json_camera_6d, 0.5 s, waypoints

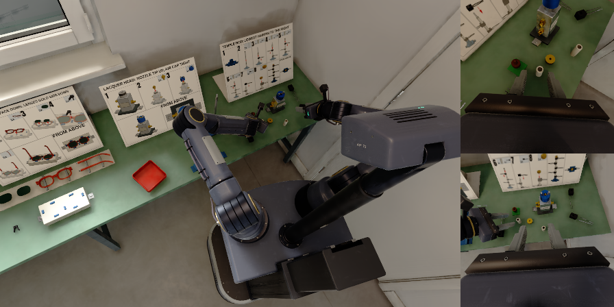R 319 -202 1247, -39 -22 89, 88 -36 30, 42. L 144 -160 1396, 28 -21 94, 85 51 -15, 40. Base. Camera 1949, 11 -44 -89
{"right": {"position": [0.319, -0.202, 1.247], "rotation": [-0.260, -0.906, -0.335, 0.884, -0.363, 0.296], "gripper": 0.042}, "left": {"position": [0.144, -0.160, 1.396], "rotation": [0.443, -0.837, -0.320, 0.850, 0.506, -0.146], "gripper": 0.040}, "base": [0.000, 0.000, 0.000]}

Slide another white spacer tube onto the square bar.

{"right": {"position": [0.318, -0.202, 1.246], "rotation": [-0.260, -0.905, -0.336, 0.883, -0.364, 0.296], "gripper": 0.042}, "left": {"position": [0.154, -0.165, 1.403], "rotation": [0.431, -0.845, -0.317, 0.862, 0.489, -0.133], "gripper": 0.040}, "base": [0.000, 0.000, 0.000]}
